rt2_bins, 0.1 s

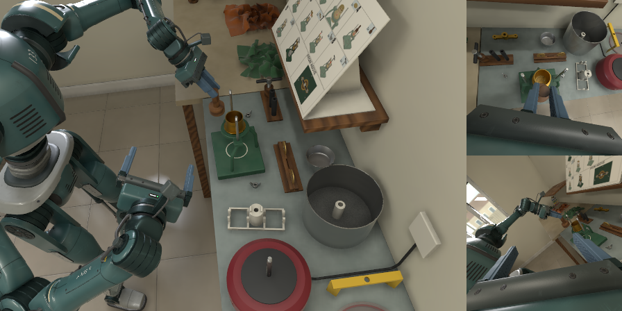R 454 -146 404, -8 98 -16, 90 0 -43, 110. L 500 205 290, 57 -5 -82, -8 -100 0, 21. Base. Camera 679 -549 965, -11 61 -79, 99 11 -6

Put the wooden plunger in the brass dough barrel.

0 128 128 128 128 128 128 0 131 128 128 128 128 128 255 128 128 128
